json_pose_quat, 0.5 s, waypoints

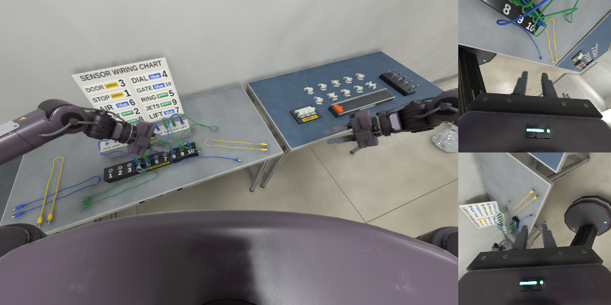R 448 -367 250, 22 65 -73, -54 -54 -64, 28. L 434 235 211, 13 -67 -73, 71 -45 54, 28. Base. Head 0 60. Camera 121 0 707, 49 0 -87, 0 -100 0
{"right": {"position": [0.448, -0.367, 0.250], "rotation": [0.369, -0.877, 0.308, 0.007], "gripper": 0.028}, "left": {"position": [0.434, 0.235, 0.211], "rotation": [0.358, 0.847, 0.383, -0.086], "gripper": 0.028}, "base": [0.000, 0.000, 0.000], "head": [0.001, 1.050]}

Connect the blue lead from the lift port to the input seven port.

{"right": {"position": [0.447, -0.367, 0.250], "rotation": [0.370, -0.877, 0.308, 0.006]}, "left": {"position": [0.459, 0.067, 0.146], "rotation": [0.293, 0.767, 0.522, -0.231]}, "head": [-0.001, 1.050]}
